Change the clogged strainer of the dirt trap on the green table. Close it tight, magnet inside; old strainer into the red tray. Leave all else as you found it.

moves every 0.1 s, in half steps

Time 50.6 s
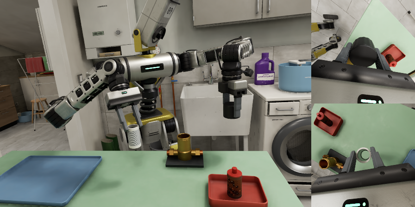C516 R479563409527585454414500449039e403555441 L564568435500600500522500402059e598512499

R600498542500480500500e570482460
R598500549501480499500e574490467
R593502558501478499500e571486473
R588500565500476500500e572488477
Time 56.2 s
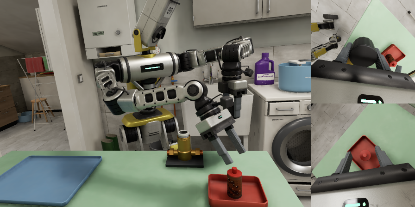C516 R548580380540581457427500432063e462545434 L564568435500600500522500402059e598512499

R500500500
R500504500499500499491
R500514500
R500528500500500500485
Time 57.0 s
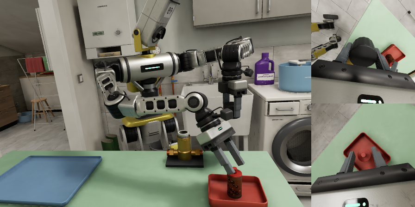C516 R549589380540581457427500432046e461549435 L564568435500600500522500402059e598512499

R500508500
hold
hold
hold
R500500500500500500460
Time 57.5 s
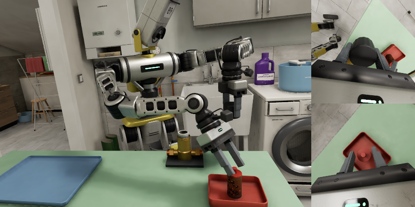C516 R549590380540581457427500432046e462549435 L564568435500600500522500402059e598512499

R500500500500500500460
R500500500500500500460
hold
hold
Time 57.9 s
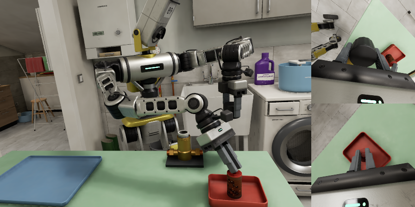C516 R549590380540581457427500432013e462549435 L564568435500600500522500402059e598512499

hold
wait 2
R500488500
R500472500
R500452500
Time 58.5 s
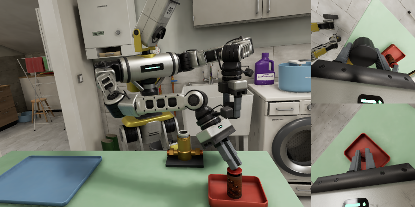C516 R548586380540581457427500432013e461548435 L564568435500600500522500402059e598512499

R500442500
R500436500
R499438501
R496434510
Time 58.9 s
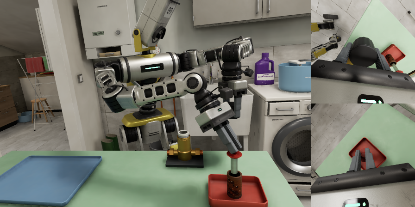C516 R548573380540581457427500432013e461542433 L564568435500600500522500402059e598512499

R490432524500498500500
R475436546500496500500
R465444567500494500500
R458462583500494500500
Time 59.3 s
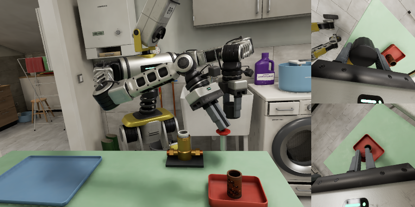C516 R543560391542580458429500430013e454539430 L564568435500600500522500402059e598512499

R454478590501494501500
R452492591501492501500
R454498593501492501500
R452502594501492501500
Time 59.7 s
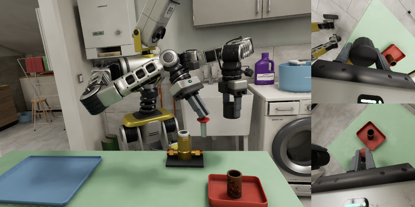C516 R532558411544580460433500426013e443541429 L564568435500600500522500402059e598512499

R452504594501492501500e463520502
R452506594501492501500e467524504
R455510591503494500500
R464518572503496500500
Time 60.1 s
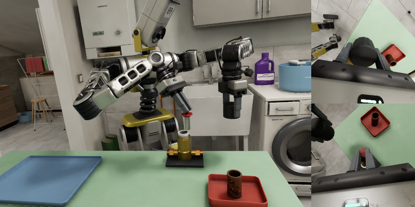C516 R522559430546581462436500423013e436546430 L564568436500600500522500402059e598512499

R477522548500496500500
R488516525
hold
hold
hold
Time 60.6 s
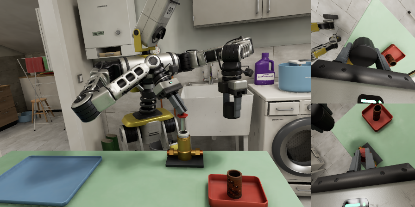C516 R520562434546581463437500422013e434548430 L564568435500600500522500402059e598512499

R500512500
R499528501
R499546501
R499556501
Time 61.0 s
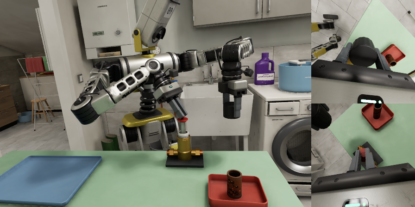C516 R520567434546581463437500422013e432551431 L564568435500600500522500402059e598512499

R499556501
R499548501
R500534500
R500520500
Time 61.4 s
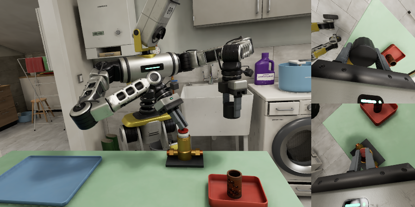C516 R520577434546581463437500422013e429556434 L564568435500600500522500402059e598512499

R500508500
hold
hold
R500502500501500501527
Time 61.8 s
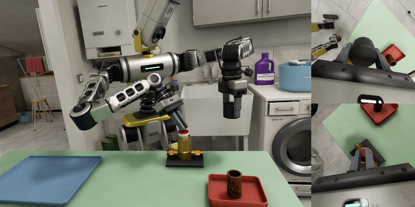C516 R520578434546580463437500422014e429556434 L564568436500600500522500402059e598512499

hold
hold
hold
R500490500
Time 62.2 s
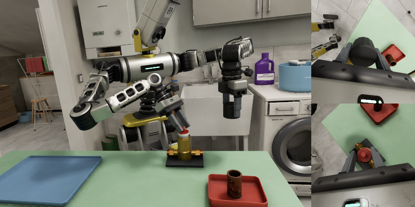C516 R520578434546581463437500422040e429556434 L564568436500600500522500402059e598512499

R500474500
R496454496500502500500
R486438489500504500500
R468434473500510500500
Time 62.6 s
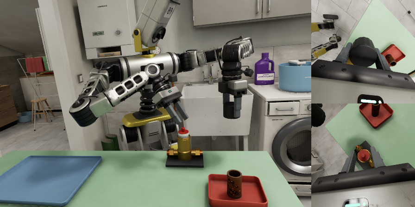C516 R518568433545581462436500423040e431552432 L564568436500600500522500402059e598512499

R448438456501518501500
R431452441501524501500 L486500500
R422470434501526501500 L463500500
R419484431501528501500 L434500501
